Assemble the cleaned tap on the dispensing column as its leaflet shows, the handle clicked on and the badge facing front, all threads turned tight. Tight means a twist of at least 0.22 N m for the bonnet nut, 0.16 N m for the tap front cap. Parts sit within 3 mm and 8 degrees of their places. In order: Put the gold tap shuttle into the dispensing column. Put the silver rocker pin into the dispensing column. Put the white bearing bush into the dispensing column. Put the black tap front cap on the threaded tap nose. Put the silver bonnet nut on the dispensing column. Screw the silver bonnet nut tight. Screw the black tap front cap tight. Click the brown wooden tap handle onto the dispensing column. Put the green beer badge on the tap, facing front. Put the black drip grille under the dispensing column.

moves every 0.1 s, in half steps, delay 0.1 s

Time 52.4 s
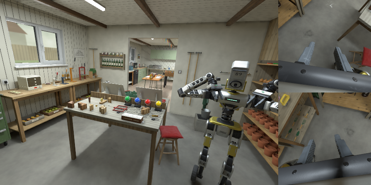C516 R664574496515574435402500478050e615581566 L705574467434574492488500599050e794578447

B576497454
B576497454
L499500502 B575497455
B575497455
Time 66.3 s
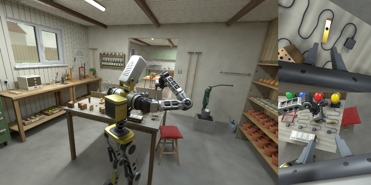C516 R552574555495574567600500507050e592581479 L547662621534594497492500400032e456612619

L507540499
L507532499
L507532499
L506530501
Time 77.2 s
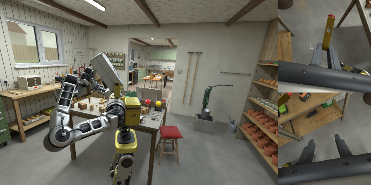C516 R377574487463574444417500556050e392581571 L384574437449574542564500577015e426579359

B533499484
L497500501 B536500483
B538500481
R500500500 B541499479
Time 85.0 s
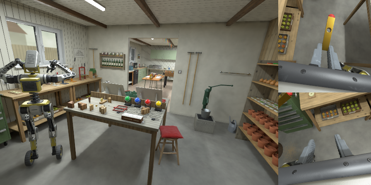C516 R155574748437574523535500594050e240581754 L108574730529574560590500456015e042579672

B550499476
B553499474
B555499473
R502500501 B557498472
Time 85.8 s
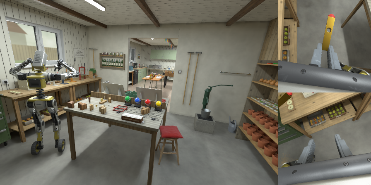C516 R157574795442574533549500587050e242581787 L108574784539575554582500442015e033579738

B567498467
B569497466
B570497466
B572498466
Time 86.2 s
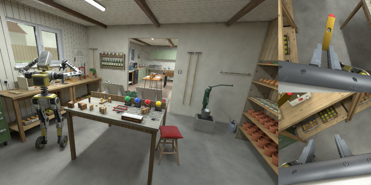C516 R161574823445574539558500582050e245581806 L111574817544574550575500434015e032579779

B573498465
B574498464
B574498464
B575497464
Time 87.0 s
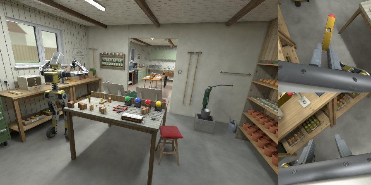C516 R181574883455574550574500567050e259581848 L131574888554575540559500419015e045579868

B575498464
B575497464
B575497464
B574497464
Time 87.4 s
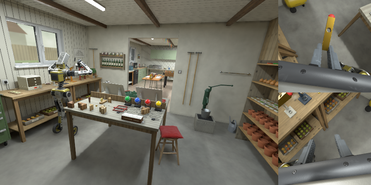C516 R196574911461574554581500558050e270581868 L147574922558574533550500413015e060579911

B573498464
B572498465
B571498466
B569498467
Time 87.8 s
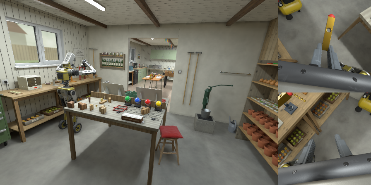C516 R213574937467574558587500549050e282581886 L166574953561575527540500408015e078579952

B568498467
B566498468
B565498469
B563498470
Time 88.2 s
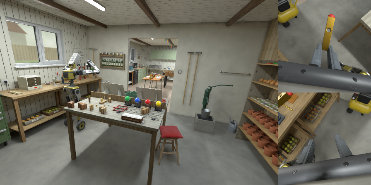C516 R232574959473574561592500540050e295581902 L186574980563575520531500405015e099579988

B561498470
B558499471
B556499473
B553499475
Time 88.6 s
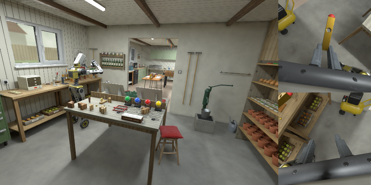C516 R251574977479574564595500532050e309581914 L207574999565575515522500402015e121579999

B551499476
B548499476
B546499477
B543499479
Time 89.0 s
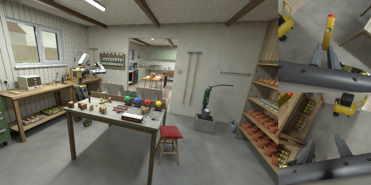C516 R268574991484574565597500524050e320581924 L226574999566575510514500401015e141579999

B540499481
B536499483
R498500499 L498498499 B533500484
B530500485
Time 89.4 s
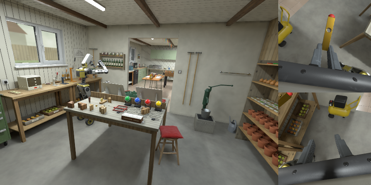C516 R282574999488574566598500519050e330581931 L242574999566575506508500400015e158579999

B527500487
B524500489
B521500490
B517499492
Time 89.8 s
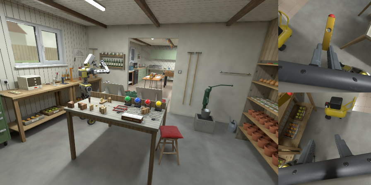C516 R291574999490574566599500515050e337581936 L253574999567575503504500400015e170579999

B513499493
B510500495
B507501497
hold
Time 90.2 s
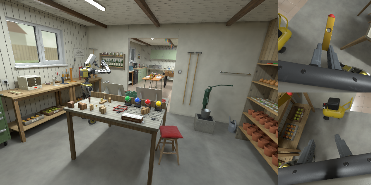C516 R297574999492574566599500512050e341581938 L259574999567575501502500400015e177579999

hold
hold
hold
hold
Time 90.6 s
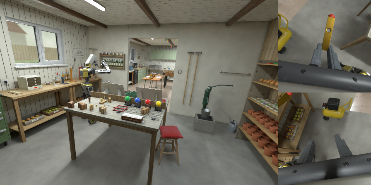C516 R297574999492574567599500512050e341581938 L259574999567574501502500400015e178579999

hold
hold
hold
B501500497
B502500491
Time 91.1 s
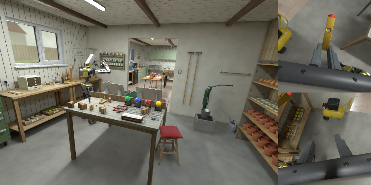C516 R297574999492574566599500512050e341581938 L259574999567574501502500400015e178579999

B505500484
B507500477
B509500470
B511500463
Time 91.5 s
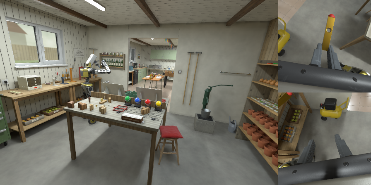C516 R302574999496574567600500507050e342581934 L266574999567574498496500400015e184579999

R501500498 L501500498 B513499456
L503500499 B514499450
B516499444
B518499439
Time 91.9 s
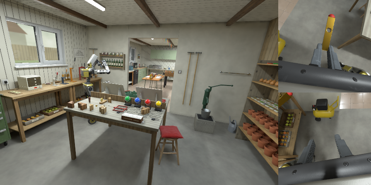C516 R312574999505574567600500493050e341581922 L282574999566575488482500402015e205579999

B519499435
B520499430
R501500498 B521499426
B522498423
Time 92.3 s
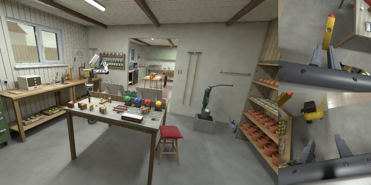C516 R325574986519574564596500472050e338581904 L303574999562575475463500407015e237579999

B523498421
B524498419
B524498418
B524498417
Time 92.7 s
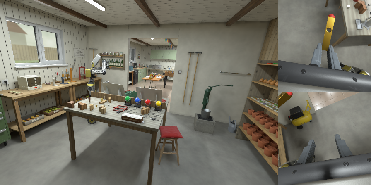C516 R337574965534574558586500450050e329581883 L326574999554575461441500419015e276579999

B524498417
B524498418
B523499419
B523499421
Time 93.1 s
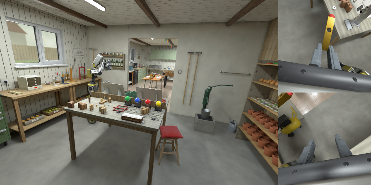C516 R343574942547574548571500430050e315581864 L345574992542575449423500436015e316579999

L498498499 B522498423
B521498427
B520499431
B519499435
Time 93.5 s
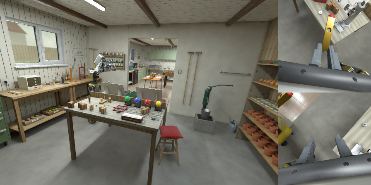C516 R343574920557574536553500415050e297581850 L357574968529575440410500456015e349579999

B517499440
B516499445
B514499451
B513500457
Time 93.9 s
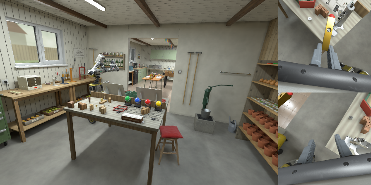C516 R340574903562574525537500407050e282581843 L362574948518575436404500473015e371579999

B511500464
L501500503 B508500470
R499500502 B506500477
B504500485
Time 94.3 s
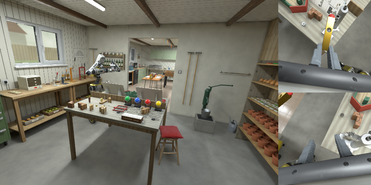C516 R336574894564574518527500404050e271581840 L363574936511575434401500483015e382579999

R501500503 L501498503 B503500492
hold
hold
hold
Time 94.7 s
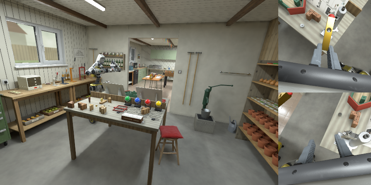C516 R336574892565574517525500403050e269581839 L364574934510575434401500485015e385579999

hold
hold
R486500482500506500500 L498512477504506500500
R472500467500512500500 L493526450509512500500
R460500450500516500500 L491536427512516497500
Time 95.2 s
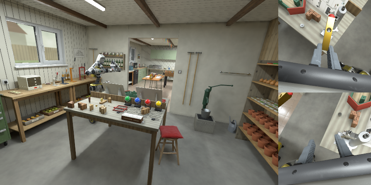C516 R335574891565574516524500403050e267581839 L363575933509575435401500487015e386579999

R455502445500518500500 L490540418514518498500
R460500454500516500500 L489542415516520499500
R472500467500512500500 L489544415516520499500
R486500482 L489544415514520498500
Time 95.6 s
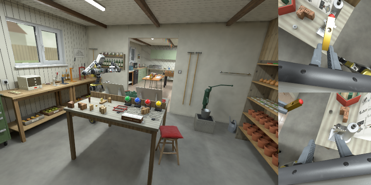C516 R326574881567574507511500401050e254583837 L361584916501582443400502500015e387580999

R496500494500502500500 L489544415514522498500
R500500500 L490542413514520498500
L490542413514520498500
L491542416514520498500
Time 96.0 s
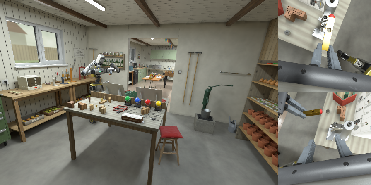C516 R324574878567574506508500400050e251583837 L359594897494589455401502516015e383580981

L491540421514520498500
L493532435512516497500
L495522451508512497500
L497510474503506499500
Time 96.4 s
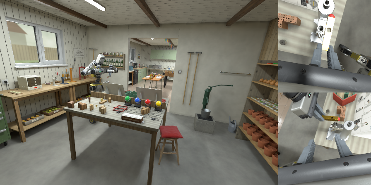C516 R324575878567574506508500400050e251583837 L357603880490594467405500530015e375579964

hold
hold
hold
L515502525
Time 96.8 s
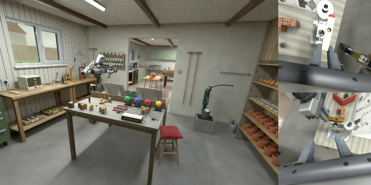C516 R324574879567574506509500400050e251583837 L357604877489594468406500533015e373579961

L531506552
L542510575499500502500
L545514583
L538532569
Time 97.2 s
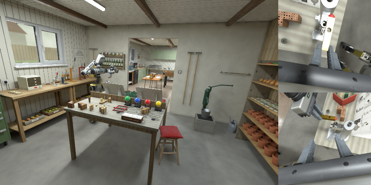C516 R324574878567574506509500400050e251583837 L362605887489594468405500533015e379582970

L528550549
L514564522
L504568502
L497570492
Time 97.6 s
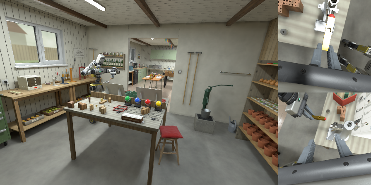C516 R324574879567574506509500400050e251583837 L369615898489594468405500533015e384589982

L496568489
L495554487499500502500
L494538484
L492520479
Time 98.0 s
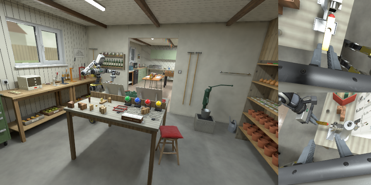C516 R324574878567574506508500400050e251583837 L368630895488594468406499533015e383596982

L491506476
L490500471
L490498466
L486498460
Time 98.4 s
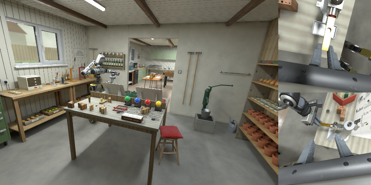C516 R324574879567574506508500400050e251583837 L366632890488594468406499533015e381597978

L484498455
L486498456
L487500463498500499500
L490500471
